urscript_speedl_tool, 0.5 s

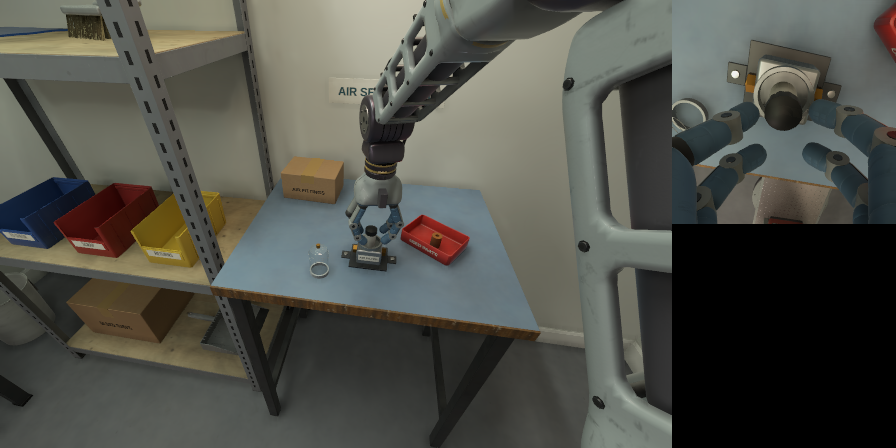R 82 411 495, -1 100 0, 100 1 6, 35, tips 18 -25 147, 18 26 147, -18 22 146, -18 -22 146. Camera 505, 0 61 79, 100 0 0

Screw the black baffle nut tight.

speedl(in_tool([0.015, 0.032, 0.000, -0.01, 0.00, -1.85]), a=5)
rq_move(188)
set_thumb([0.000, 0.000, 0.000])
set_index([0.000, 0.000, 0.000])
set_middle([0.000, 0.000, 0.000])
set_ring([0.000, -0.003, -0.001])
